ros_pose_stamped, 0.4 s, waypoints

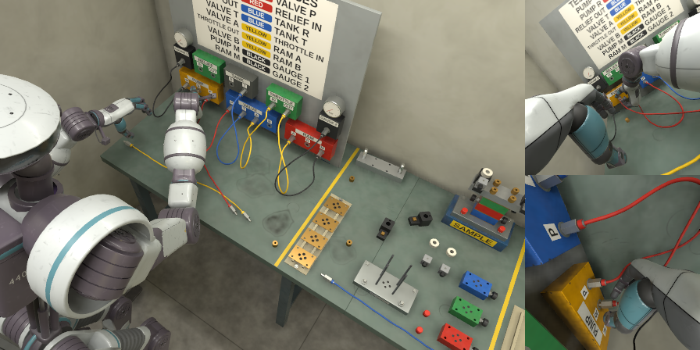R 840 274 896, 73 67 -14, -11 -8 -99, 17, tips 22 32 153, 23 85 154, 9 54 92. L 560 299 959, 42 -1 -91, -91 0 -42, 82, tips 22 -8 154, 33 -110 155, 9 -111 155. Base. Camera -68 -651 2067, 50 32 -80, 56 -83 2
right_pose: {position: {x: 0.8395, y: 0.2745, z: 0.8962}, orientation: {x: -0.688, y: 0.307, z: -0.260, w: 0.604}}
right_gripper: {position: 0.0169}
right_thumb: {thumb_x: 0.0216, thumb_y: 0.0324, thumb_z: 0.1529}
right_index: {index_x: 0.0229, index_y: 0.0852, index_z: 0.1543}
right_middle: {middle_x: 0.0086, middle_y: 0.0543, middle_z: 0.0923}
left_pose: {position: {x: 0.5596, y: 0.2988, z: 0.9588}, orientation: {x: -0.689, y: 0.691, z: -0.156, w: 0.151}}
left_gripper: {position: 0.0821}
left_thumb: {thumb_x: 0.0216, thumb_y: -0.0081, thumb_z: 0.1538}
left_index: {index_x: 0.0334, index_y: -0.1105, index_z: 0.1551}
left_middle: {middle_x: 0.0087, middle_y: -0.1107, middle_z: 0.1547}
base: {forward: 0.0000, left: 0.0000, turn_left: 0.000}

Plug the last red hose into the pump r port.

right_pose: {position: {x: 0.7904, y: 0.2453, z: 0.9138}, orientation: {x: -0.710, y: 0.254, z: -0.246, w: 0.609}}
right_gripper: {position: 0.0178}
right_thumb: {thumb_x: 0.0220, thumb_y: 0.0319, thumb_z: 0.1532}
right_index: {index_x: 0.0225, index_y: 0.0857, index_z: 0.1550}
right_middle: {middle_x: 0.0086, middle_y: 0.0547, middle_z: 0.0937}
left_pose: {position: {x: 0.5698, y: 0.2983, z: 0.9603}, orientation: {x: -0.741, y: 0.625, z: -0.215, w: 0.118}}
left_gripper: {position: 0.0538}
left_thumb: {thumb_x: 0.0216, thumb_y: -0.0215, thumb_z: 0.1538}
left_index: {index_x: 0.0334, index_y: -0.0943, index_z: 0.1551}
left_middle: {middle_x: 0.0087, middle_y: -0.0928, middle_z: 0.1548}
